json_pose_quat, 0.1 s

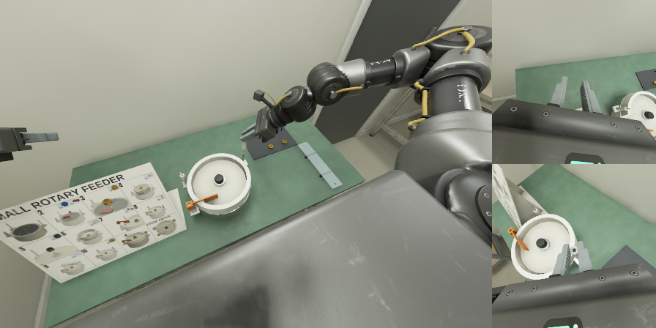R 489 -187 1050, 37 61 -70, 85 -53 -1, 15. L 589 329 1168, 67 -28 -68, -39 -92 0, 27. Base. Camera 115 -29 1478, 51 -22 -83, -40 -92 0
{"right": {"position": [0.489, -0.187, 1.050], "rotation": [0.193, -0.805, -0.447, -0.339], "gripper": 0.015}, "left": {"position": [0.589, 0.329, 1.168], "rotation": [0.077, 0.899, -0.182, 0.390], "gripper": 0.027}, "base": [0.000, 0.000, 0.000]}

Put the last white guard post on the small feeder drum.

{"right": {"position": [0.484, -0.178, 1.046], "rotation": [0.197, -0.798, -0.459, -0.338], "gripper": 0.000}}
